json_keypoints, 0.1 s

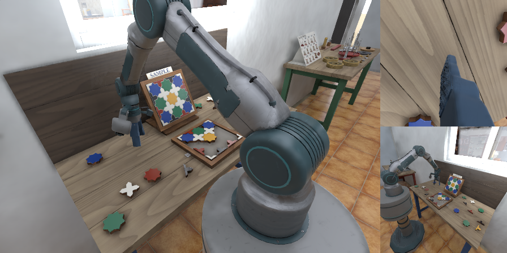R 566 229 75, -18 7 -98, -91 36 19, 77. Base. Camera -172 272 611, 78 -31 -55, -40 -92 -4
{"arm": {"points": [587.5, 221.2, 193.1, 609.7, 211.5, 66.0, 521.7, 246.8, 84.7]}, "base": [0.0, 0.0, 0.000]}

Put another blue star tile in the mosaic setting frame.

{"arm": {"points": [593.4, 273.4, 193.8, 615.5, 263.4, 66.7, 529.6, 303.7, 85.4]}, "base": [0.1, 0.3, 0.000]}
